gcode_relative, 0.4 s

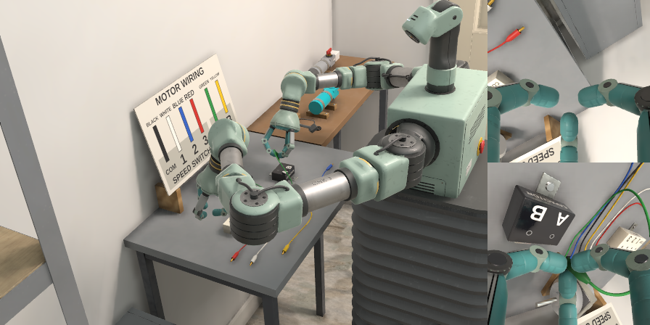R 533 -98 76, 0 58 -82, -1 82 58, 7, tips 0 -11 132, 11 5 132, -11 5 132. L 490 349 173, 32 9 -94, -1 100 10, 22, tips 0 19 133, 16 -9 132, -17 -9 132. Base. Camera -302 1339 1076, 48 -71 -52, -86 -51 -9

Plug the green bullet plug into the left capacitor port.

T1 G91 G1 X0.3 Y1.7 Z-5.6 A0.0 B0.0 C0.0 S0.0
T2 G91 G1 X0.0 Y0.0 Z0.0 A0.0 B0.0 C0.0 S22.0
